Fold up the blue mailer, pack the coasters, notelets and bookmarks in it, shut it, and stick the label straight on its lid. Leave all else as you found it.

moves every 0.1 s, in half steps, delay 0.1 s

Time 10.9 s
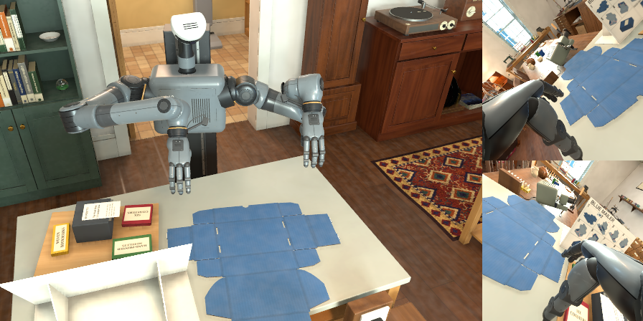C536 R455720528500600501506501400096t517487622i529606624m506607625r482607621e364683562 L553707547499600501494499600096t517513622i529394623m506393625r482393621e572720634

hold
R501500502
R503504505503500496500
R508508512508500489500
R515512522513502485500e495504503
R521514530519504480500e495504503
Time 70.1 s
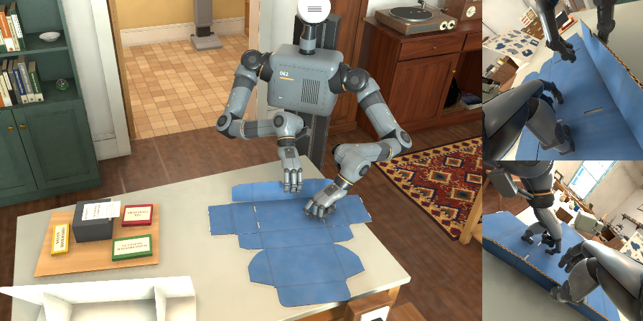C536 R547741548501599485513485402040t516518624i526575624m506575625r485575621e488736639 L567759528499600499589501545027t517483607i527424609m506456575r487460567e649731601

R503500450486500498500
R504510452490500498500
R504520454495500498500t500503500e505488487
R504526458e498482486
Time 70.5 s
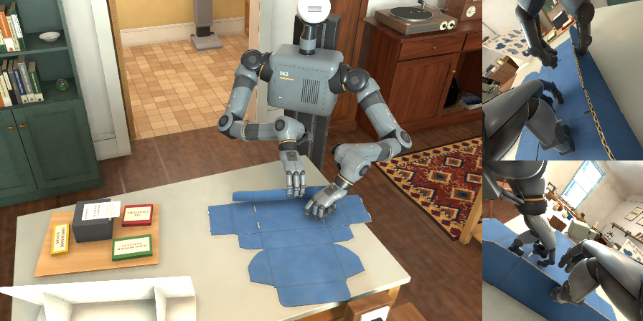C536 R548741538503597476512476404042t517516624i526575624m506575625r485575621e490734636 L567759528499600499589501545027t517483607i527424609m506456575r487460567e649731601

R500520473t501504499e497488490
Rt501505499 Li500493503
hold
Rt501506499
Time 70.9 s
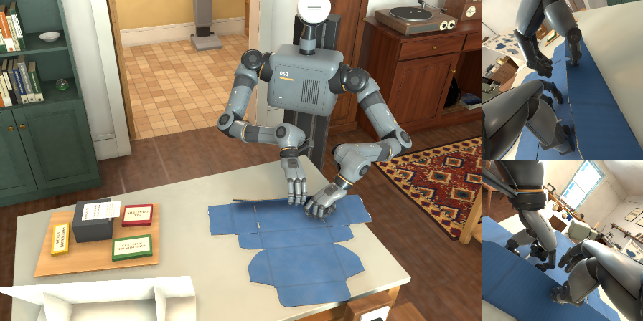C536 R549744534503597476512476404042t517517623i526575624m506575625r485575621e490733635 L567759528499600499589501545027t517483607i527424609m506456575r487460567e649732601

R498508492t501506500
R499520485
R500534478497500499500
R500546478496500500500
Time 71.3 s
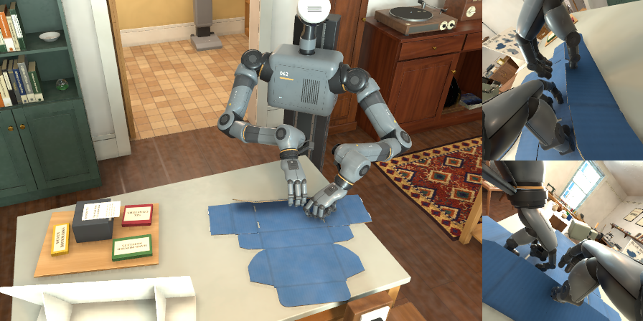C536 R549745533503597475512474404042t516517624i526575624m506575625r485575621e490733635 L567759529499600499589501545026t517483607i527424609m506456575r487460567e649732601

R499556479496500500500t501507499
R498560481 L498528496
Rt503510500 Li500495503
Rt504510500 L499528494i500496503
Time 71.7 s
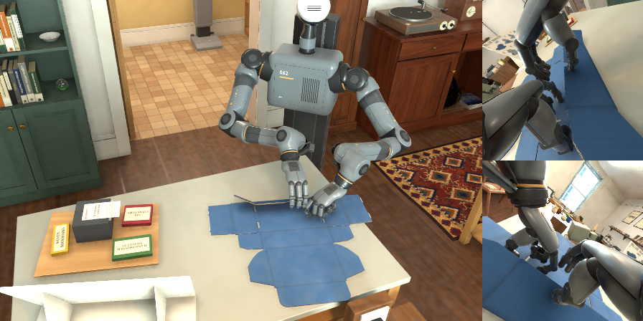C536 R550746532504596473513473405043t514515623i526575624m506575625r485575621e491733635 L567759529499600499589502545026t515482608i527422609m506456575r487460567e649732601

Rt504511501 Lt501501502
R494556483t505512501 Lt502501501
R495544485i500499501 L499524494t502502501i500497502
R497534488t506512500 L499522494
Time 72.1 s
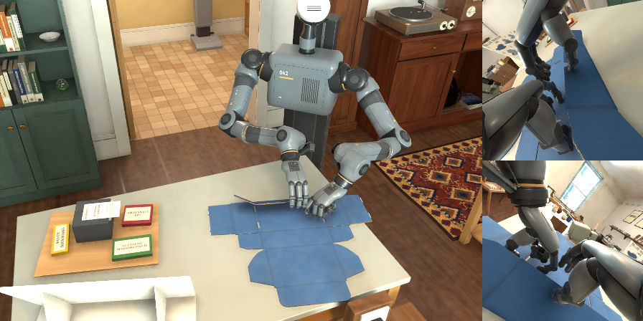C536 R550745532503597474513474404042t514517624i526576625m506575625r485575621e491733634 L567758529499600499590501544027t516483608i527422610m506456575r487460567e649732601

R499524489t506512499 Lt502502501
R500518491t506513499i500498500 Li500497502
R501516493t506513499 L502520495t502501501i500497502
R500516491t507513499i500498499 L500520496
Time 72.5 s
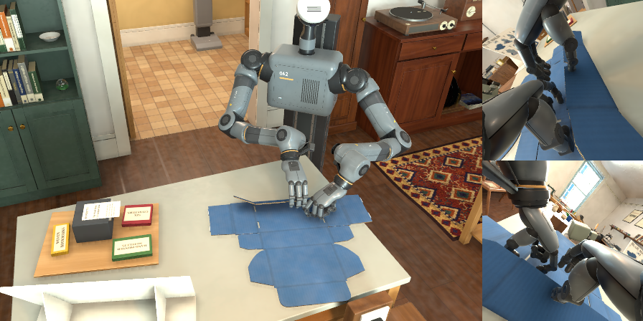C536 R549745533503597474513474404040t515518624i526575625m506575625r485575621e491733635 L567759529499600499590501544027t517484608i527423609m506456575r487460567e649731600

Ri500499499 Lt502501501i500497502
Rt507512498i500500499 Li500497502
Ri500501500 Lt502500500
Lt502500500
hold
Ri500501500 Li500497502
Rt506512498
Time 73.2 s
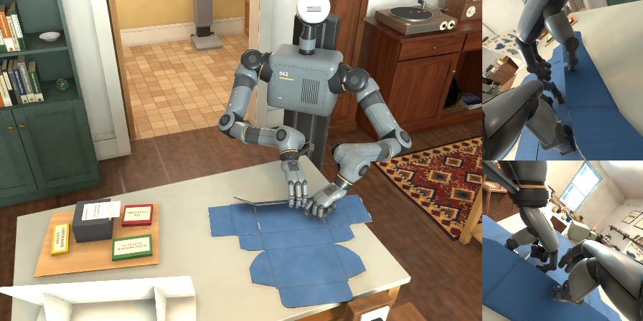C536 R549745532503596473513473405040t517519624i526575624m506575625r485575621e491733635 L567759528499600499590501545026t518483608i527424609m506456575r487460567e649731600

hold
hold
Lt500499500
hold
Lt499500500
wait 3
Rt507512498
Lt499500501i500496502
hold
hold
Rt506512498
Lt498500501
hold
hold
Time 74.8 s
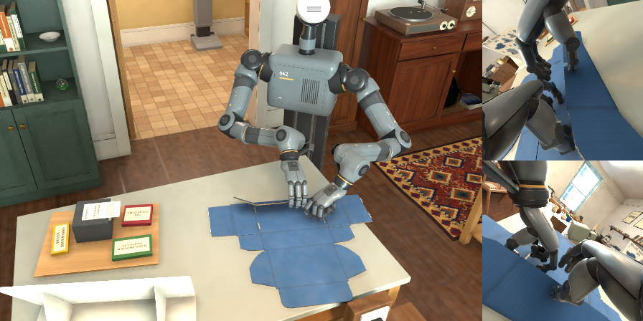C536 R549745532503596473513473405039t517519623i526575624m506575625r485575621e491733635 L567759528499600499589501545026t517483608i527424609m506456575r487460567e649731600

hold
hold
R503512496t505511498
R501502506506502499500
R498492519512502501500t504509499 Lt500501500
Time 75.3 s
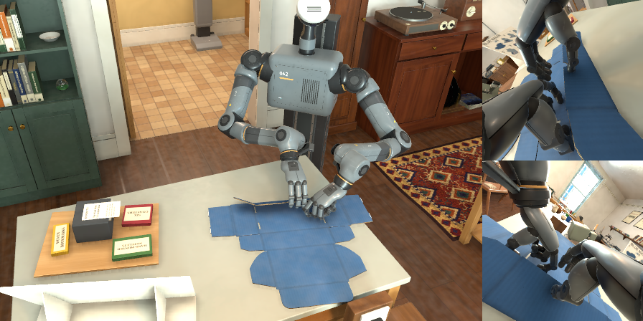C536 R549745534503597475513475404034t520524622i526575624m506575625r485575621e491733635 L567759528499600499589501545026t517483608i527424609m506456575r487460567e649731600

R496488529516500501500t502505500
R495490536519500502500t500500501
R492496535521500503500t499497501
R487502533521500503500t498495501
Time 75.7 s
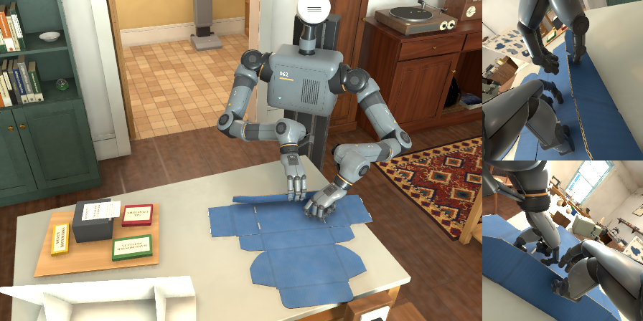C536 R548743541502599488513488402031t521528623i526575624m506575625r485575621e490732635 L567759528499600499590501544027t517483607i527424609m506456575r487460567e649731600

R480508527521500503500t497494501 Lt500501501
R477510522521500503500t497494501e488492499
R476510520521500503500t497495500e488490499
R478510519519500502500t498496500 Li500497503
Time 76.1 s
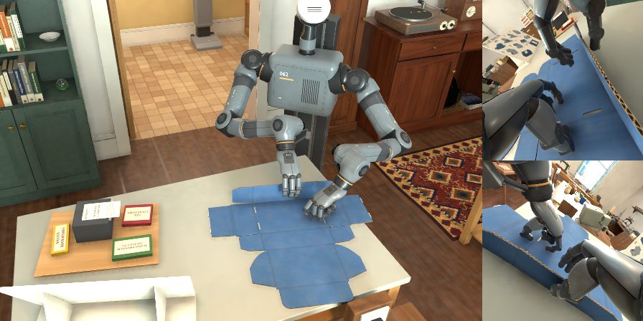C536 R543744549499600505513505401038t518520624i526575624m506575625r485575621e487731635 L567759528499600500590501544027t517484607i527424609m506456575r487460567e649731600

R485506511512500501500
hold
hold
Lt500500501
R497504495t500503500i500498500m500497500r500497500
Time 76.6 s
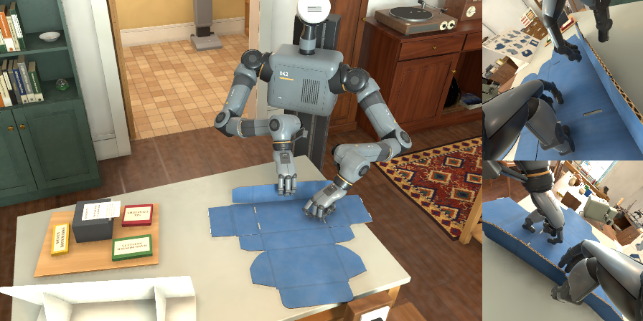C536 R541745550499600509513509401040t517519624i526575624m506575625r485575621e487731635 L567759528499600499590501544027t517484607i527424609m506456575r487460567e649731600

R478504491t500505500i500496500m500495500r501494500
R461508488500498500500t500505500i500496500m500495500
R468520489t500505500i500496500m500495500r501494500
R485530492t500504500i500496500m500495500r501494500
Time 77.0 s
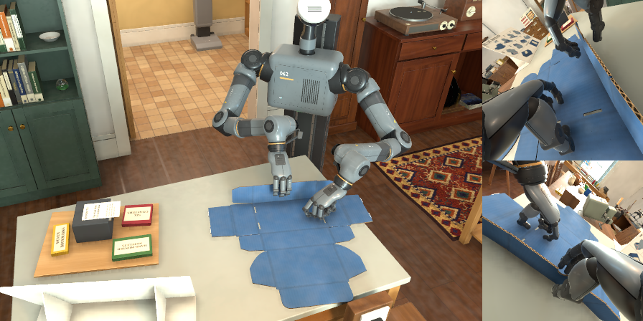C536 R536747549499600508514508401030t517524624i526571624m506569625r485569621e484731636 L567759528499600499590501544027t517484608i527424609m506456575r487460567e649731600

R497534495t500504500i500496500m500495500r501494500
R503534496t500504500i500496500m500495500r501494500
R505534496t500504500i500496500m500495500r501494500
R503532496t500504500i500496500m500495500r501494500
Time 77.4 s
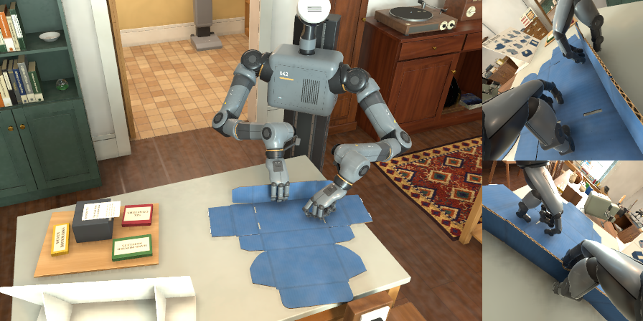C536 R536753548499600508514509401020t517529624i525566624m506563625r486561621e485733638 L567759528499600499590501544027t517483608i527424609m506456575r487460567e649731600

R501520497t500505500i500496500m500495500r501494499 Li500496502
R499512498t500505500i500496500m500495500r501494499
Rt500505500i500496500m500495500r501494500
Rt500505500i500495500m500495500
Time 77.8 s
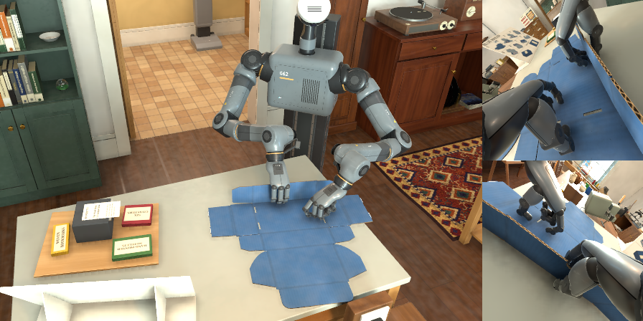C536 R536755548499600507514507401009t517534624i525563625m506557625r487554621e485734639 L567759528499600499590501544026t517483608i527424609m506456575r487460567e649731600

Rt500505500i500495500m500494500r500501500
Rt500505500i499494500
Rt500500499i499493499m500499499
Ri499493499
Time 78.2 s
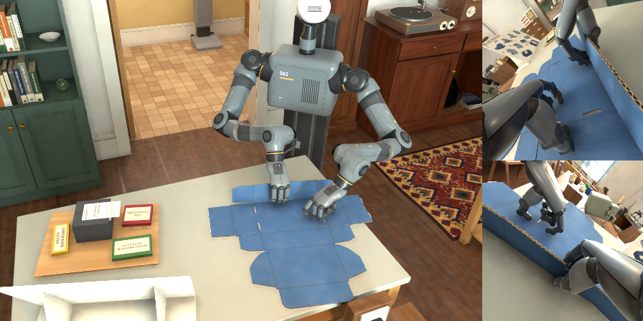C536 R536754548499600507514507401003t517537624i525559625m506554626r487555621e485734639 L567759528499600499590501544026t517483608i527424609m506456575r487460567e649731600

Rt500499499i499493499
Rt500508498i500497499m500497499r500499500
Rt502522492i499490495m500493497r500497499 Lt501501501
Rt504533484i499483491m500489495r500495498
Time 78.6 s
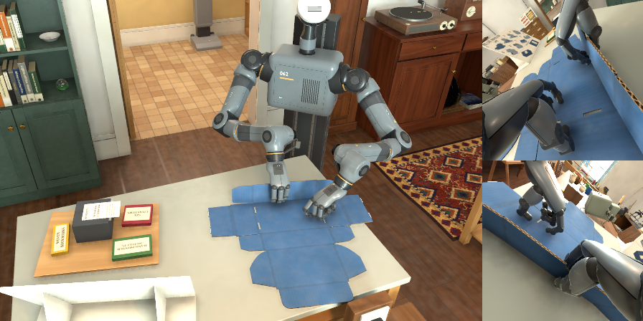C536 R536755548499600508514508401000t517538623i524554624m506554625r487554621e485734639 L567759528499600499590501544026t517483608i527424609m506456575r487460567e649731600

Rt505535481i498481490m500487493r500495498
Rt506534482
Rr500495498
L502516499
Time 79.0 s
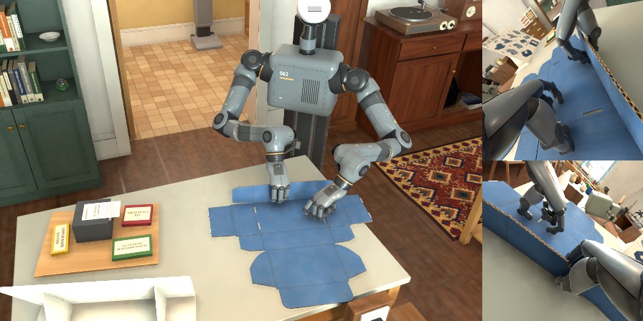C536 R536755548499600508514508401000t516540623i524553624m506554624r487554621e485734639 L567759528499600500590501544026t517483608i527424609m506456575r487460567e649731600

L502504499i500497502
L500488500
L502470499
R499508503 L509456500t499500499i500501499
R500504513503506501500 L526440503i500503498
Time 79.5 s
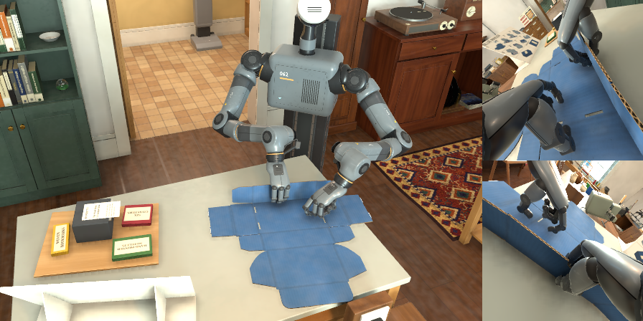C536 R536755548499600508514508401000t516540623i524553623m506554624r487553621e485734639 L567754528500600500590500544029t518484608i527421611m506456575r487460567e649729599

R500500529503510501500 L544434508499500503500
R501500539500512500500 L563464525495504509500
R504500545500514500500 L575502542494508516500
R507500548502514499500 L581518550493510519500
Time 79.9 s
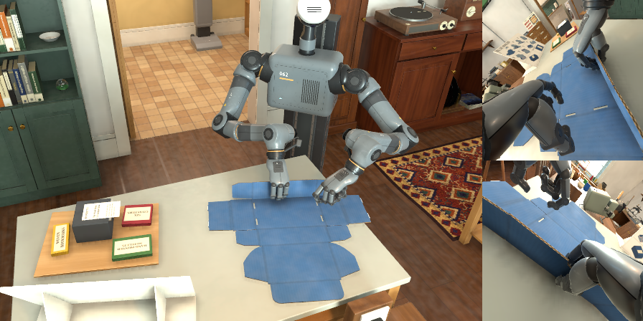C536 R536755554500600508507508401000t516540623i524553624m506554624r487553621e484737643 L578745532495600498590505542027t517484607i527424609m506456575r487460567e660728607

R505502544502514499500 L582522552493508519500e556528598
R503506539500512500500 L581520554494508516500e544528601
R502510532501510502500 L582516556494508516500
R502510519503506501500 L581510559495508518500
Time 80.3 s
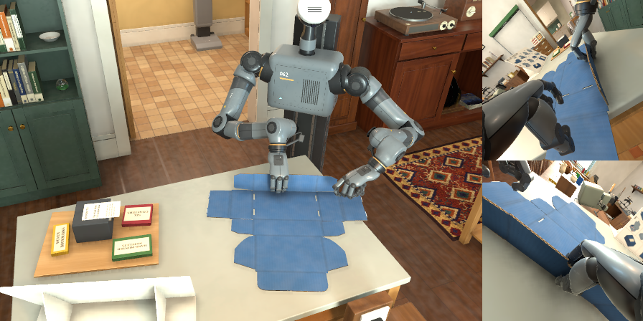C536 R538755563501600508498508400000t516540623i524553624m506554624r487553621e483741647 L596748543481598493591520536027t517484607i527424609m506456575r487460567e671733629

L581508559495508518500
L577512559495508518500
Rt507533482i499483492r500495498 L569514556494508516500
L542510533498506510500
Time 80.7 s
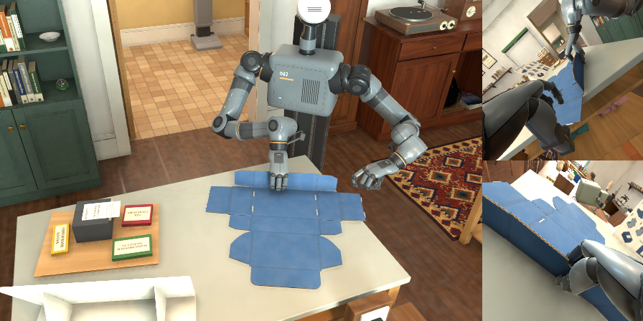C536 R538755564501600508496508400000t516540623i524554624m506553624r487553621e483741647 L612750556467594489589535530027t517484607i527424609m506456575r487460567e673738650

L514506511
L502504499
hold
L499500498500500500500t500499500
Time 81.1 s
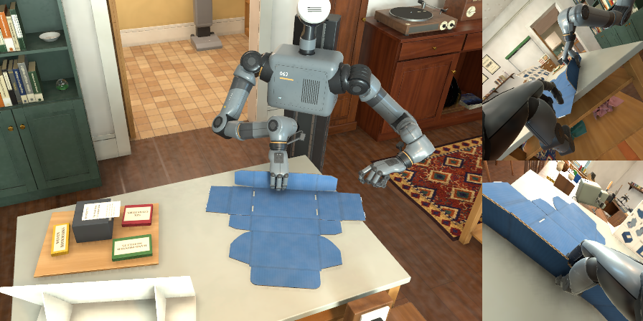C536 R538755564501600508496508400000t517540623i524554624m506553624r487553620e483741647 L616750559464593489588537528027t517484607i527424609m506456575r487460567e672738651

Lt514492504i501492504m500500505r500500501
Lt536474502i503468506m500489531r500501515
L500502500t549453491i505450499m500446549r499474546
Lt538438474i505447486m500403528r494424546
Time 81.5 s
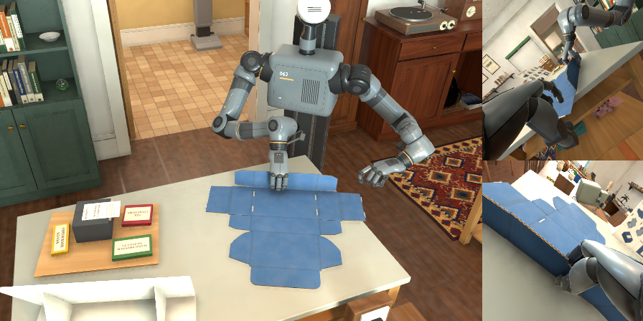C536 R538755564501600508496508400000t517540623i524554624m506553624r487553620e483741647 L616750559464593489588538528025t542470612i528404616m506453595r487462576e672738651

Lt507436464i504467484m500403495r492403518
Lt490456472i502485489m500441476r492420484
Li501494493
Lm500495493r499488489
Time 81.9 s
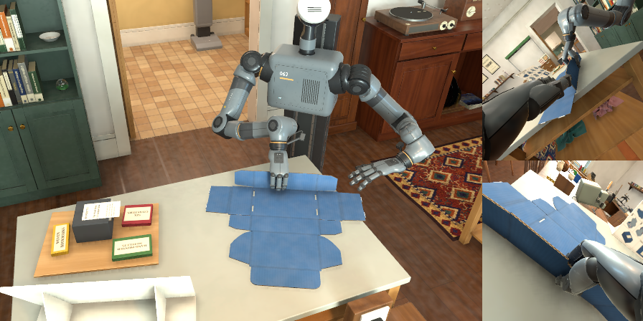C536 R538755564501600508496508400000t517540623i524554624m506553624r487553620e483741647 L616750559464593489588538528029t564401576i533360600m506350605r479363604e672738651

L496506497t496497499m500497496r500497497
R500516500 L473536491500502500500i500499499r500498499
R500520500 L449564487500504500500
R500522500 L431560491500504500500
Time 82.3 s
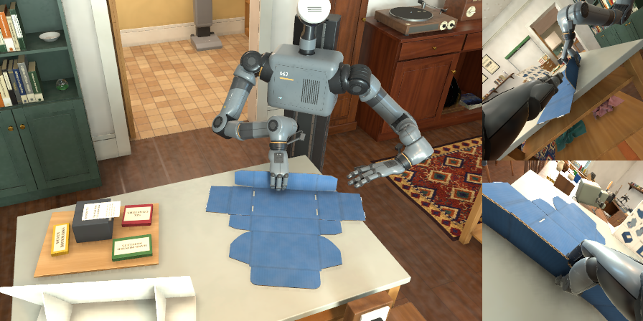C536 R538755564501600508496508400000t517540623i524554624m506553624r487553620e483741647 L612756558464593489589538527026t559397574i533358596m506350605r478355597e670740650

Rt505534481i499482491m500489494 L427542495t500501500
L436522486
L451510472t499500500
L470502452
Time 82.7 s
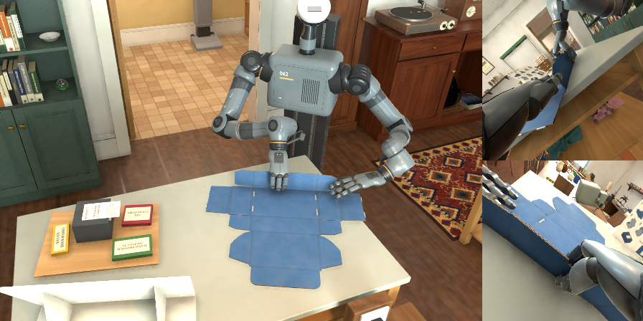C536 R538755564501600507496507400000t516540622i524553623m506553624r487553620e483742647 L598763556464593490589537526027t558397574i533358596m506350605r478355597e667743644

L483498437500502500500
L478498435t502500500
L462498443
L446500457498502501500t499500500
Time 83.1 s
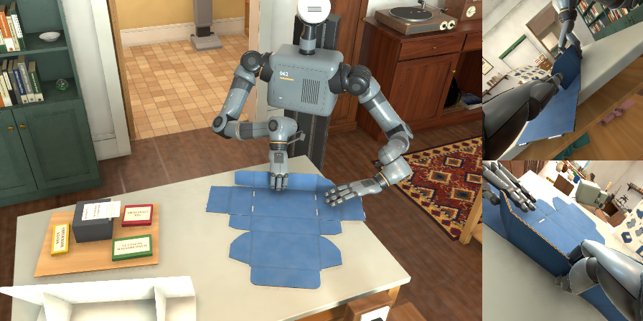C536 R538755564501600507496507400000t516540622i524553623m506553624r487553620e483742647 L592763543464593491589537525027t561398574i533358596m506350605r478355597e662743630

L437500470500506500500t496499501
L431500486500506500500t495498501
L432500501500506500500t497499500
L442502517500506500500t497499500
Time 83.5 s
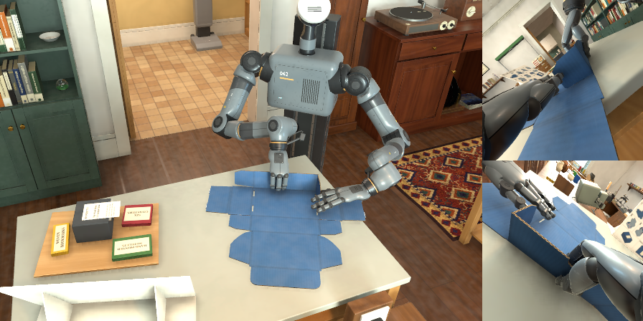C536 R538755564501600507496507400000t516540622i524553623m506553624r487553620e483742647 L578763539463593492590537521027t559397574i533358596m506350605r478355597e656744622

L453502527498506501500t496498500
L463502533498506501500i500500501
L470504534500504500500t497499500i500499500
L483504519
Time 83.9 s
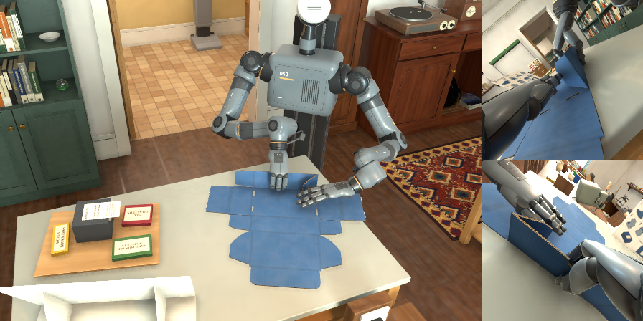C536 R538755564501600507496507400000t516540622i524553623m506553624r487553620e483742647 L568763545463593493591538516025t555396574i533357596m506350605r478355597e655745623

L495498504t501500500
L508472494t503501500i500501500
L519444489
L534438484
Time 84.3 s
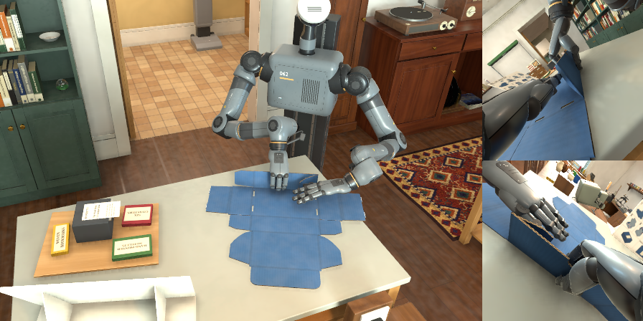C536 R538755564501600507496507400000t516540622i524553623m506553624r487553620e483742647 L568759547463593493591538516025t556396574i533358597m506350605r478355597e656744622

L549450477t502501500
L564470467502498499500
L579488460502496499500
L584500458500496500500
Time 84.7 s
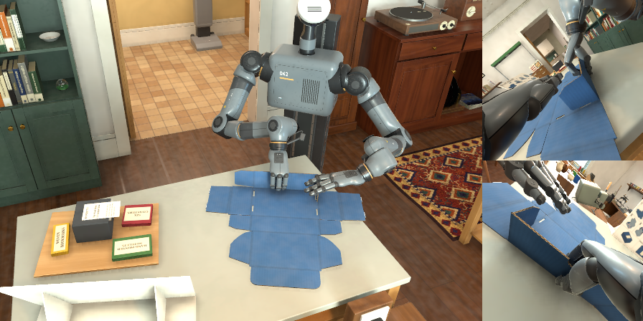C536 R538755564501600507496507400000t516540622i524553623m506553624r487553620e483742647 L583749540463593493591537518026t558397574i533358596m506350605r478355597e660740620

L584506458500496500500
L582510454502496499500
L581514450502496499500
L575516444500494500500r500500499
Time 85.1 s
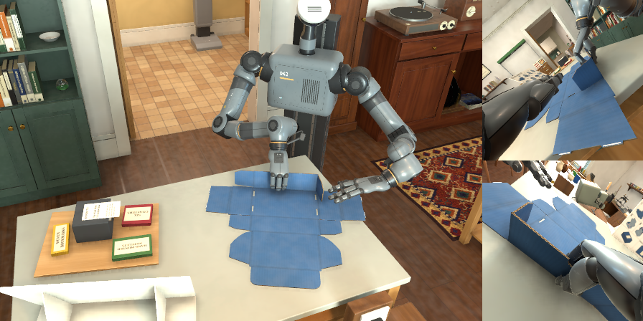C536 R538755564501600507496507400000t516540622i524553623m506553624r487553620e483742647 L601751530463593492590538520026t558397574i533358596m506350605r478355597e662736619

L571518440
L560522431499496498500r500500499
R498518501 L552526424501494497500r500500501
R498498501505500497500 L544530421502492499500r500500501
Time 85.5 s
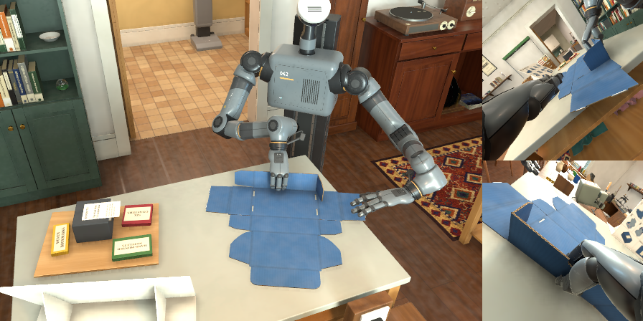C536 R538755564501600507496507400000t516540622i524553623m506553624r487553620e483742647 L614755518463592491590538523026t558397574i533358596m506350605r478356596e659732609

R497474499508500494500e498488486 L537532420500492500500
R496452495507500492500 L530528428499494498500
R491444495506500490500 L528522438
R491442495506498490500 L518524449499496498500r500500499
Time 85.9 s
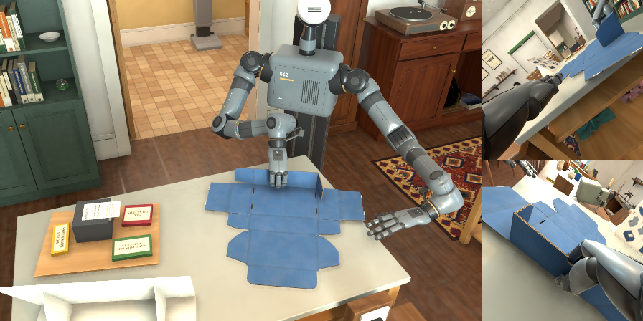C536 R537748564505599512496512401000t516541622i524554624m506553624r487552620e484739644 L622761501463592490588538527026t558397574i533358596m506350605r478356598e649722594

R487432491508498489500 L488532466
R481428489509500487500 L459538480r500500499
R481436489509500487500 L442530486r500501500
R484448490508498489500e489466477 L433516490499502498500r500497496
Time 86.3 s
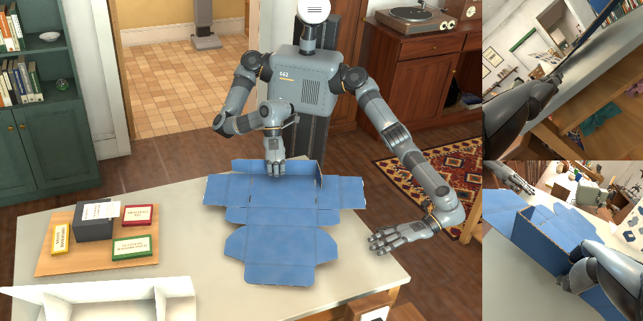C536 R534732562515597519499520402000t516541622i524554624m506553624r487552620e485733638 L616768494464593489588538528026t558397574i533358596m506350605r479359602e640718587

R488462493505500493500e480468485 L426506493
R488476494t505532482i498480490e485478492 L424500494497502499500
R495490498501500497500e492490497 L425498496
L425498496500502500500
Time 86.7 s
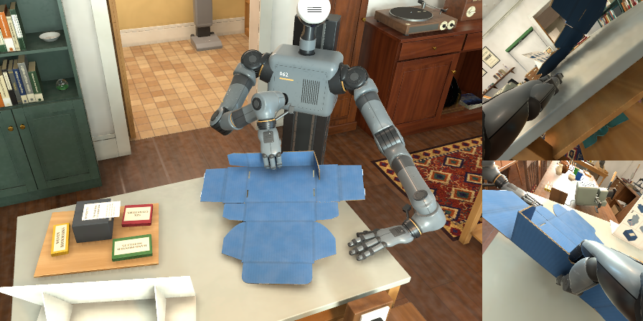C536 R532726561519596522500523403000t517541622i524555624m506553624r487552620e482728635 L599769492464593489589537526026t558397574i533358596m506350605r478359601e635722588

L423498497r500501500
L434498496500502500500r500497496
L464498499
L489498501
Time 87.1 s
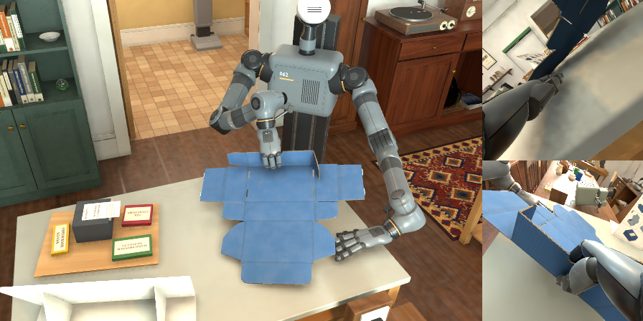C536 R532727561519596522500523403000t517541622i524555624m506553624r487552620e482728635 L586768492464593490589537525026t558397574i533358596m506350605r479360602e630723587

hold
hold
hold
Lr500501500
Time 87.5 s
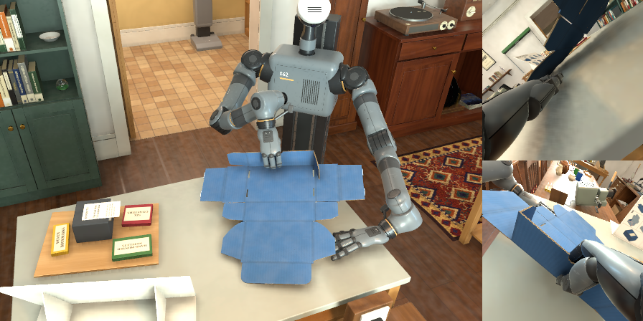C536 R532727561519596522500522403000t517541622i524555624m506553624r487552620e482728635 L586768492464593490589537525026t558397574i533358596m506350605r478359601e630723587

R499498503 Lr500497496
L501498502
L501498502
hold
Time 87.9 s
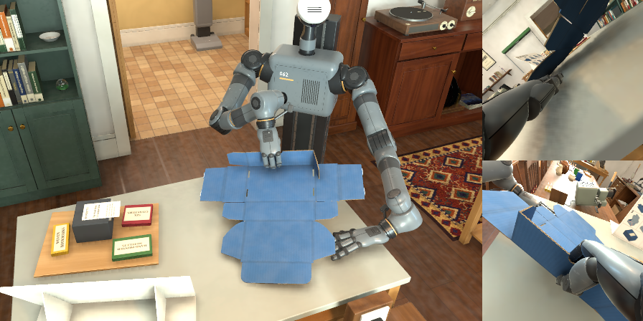C536 R532726561519596522500522403000t517541622i524555624m506553624r487552620e482728635 L586768492464593490589537525026t558397574i533358596m506350605r478359601e630724587

hold
R504510503499500503500 L479492499498502510500
R510524506495500504500 L460484495494504520500
R516542510493502508500 L452480496493504523500
R519558511492502511500 L452480501494504520500
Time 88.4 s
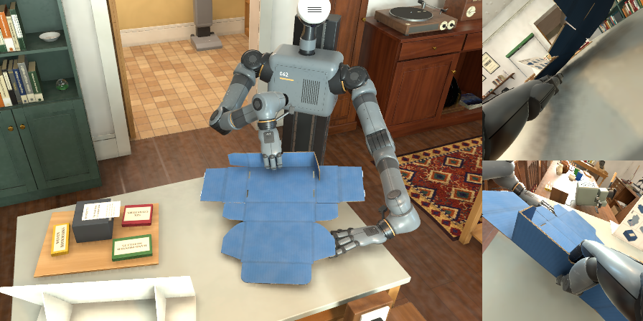C536 R533730562516597520499520402000t517541622i524555624m506553624r487552620e481731638 L580766491455589488586546523026t558397574i533358596m506350605r478359601e627723586

R519566511493500512500 L455480513495504513500
R517570512493500512500 L460478523499506507500
R514568511493500512500 L470478534500506500500
R511562508493500512500r500498499 L479476543500506496500i500499500
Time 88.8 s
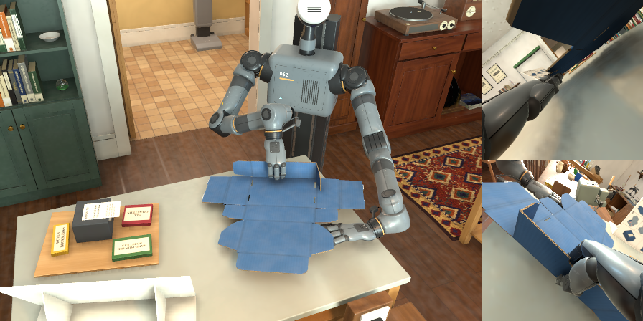C536 R537747564507599513496513401000t517540623i524554624m506553624r487550620e481736643 L570760496448585489583553518026t558397574i533358597m506350605r478359601e627729590

R507554505494500512500 L494478547502508490500
R504544505495500509500t505534482m500490495r500500501 L505480548502508486500
R501534502 L509488551504512480500t501500500
R500530500 L506494550505516478500t503500500e531498510
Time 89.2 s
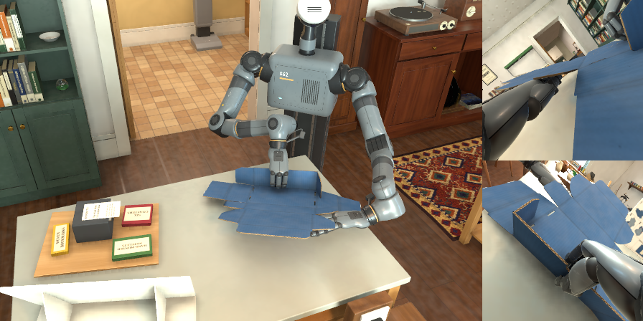C536 R538754565501600506495506400000t517539623i524553623m506552624r487550620e480739647 L571757505455589492588546515024t550395574i533357596m506350605r478359601e634734595

R499528498t505536481i499483492r500497498 L499498531502512486500
R498528496 Li500502502
Lt511503500
L495496503t514504499
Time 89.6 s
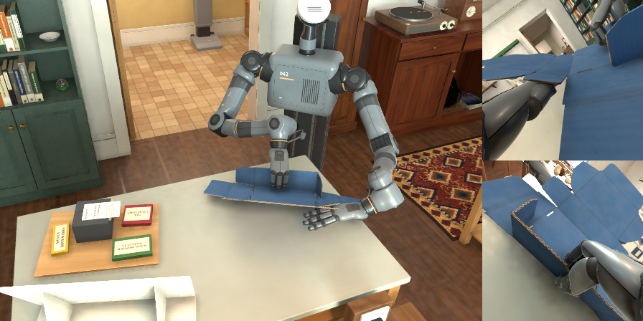C536 R538754565500600503495503400000t517538623i524553623m506552624r487549619e480740648 L572758511463593497592537512022t546393574i533359598m506350605r478359601e637733595

L493496499t516505499i500499499
R497530495 L485500487495506504500t518505499
L478504473495508509500t521507499
L472504465496508511500t521507499i500500499r500501500
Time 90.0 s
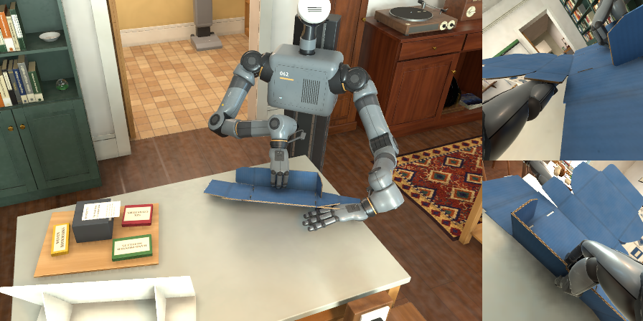C536 R538754565499600503495502400000t517538623i524553623m506552624r487549619e480740648 L571758509461592497591539510024t551395574i533358597m506350605r478359601e633731593

R498530496 L473504462496506511500i500500499r500497496
L474504464497502512500t513505499
L476500465497500512500
L484496476497498508500t506503499
